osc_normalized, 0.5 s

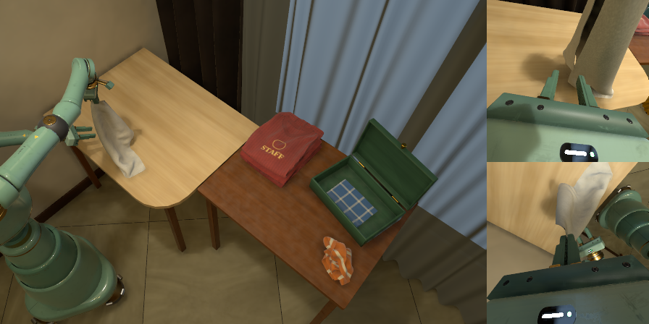R 570 63 370, 4 17 -98, -69 -71 -15, 2. L 508 120 158, 83 -26 -50, -30 -95 0, 35. Base. Camera 131 -1100 1615, 42 34 -84, 65 -76 2

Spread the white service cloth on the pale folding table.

[0.000, 0.000, 0.000, 0.000, 0.000, 0.000, 1.00, 0.000, 0.000, 0.000, 0.000, 0.000, 0.000, 0.36, 0.000, 0.000, 0.000]
